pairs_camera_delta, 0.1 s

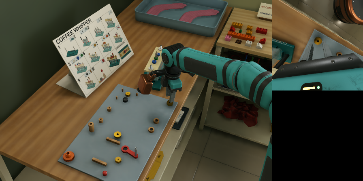R 151 27 1358, 0 75 66, 30 63 -71, 31. Camera 980, 1 -75 -67

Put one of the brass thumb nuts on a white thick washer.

position x=+0 y=+0 z=+0 grip=+11
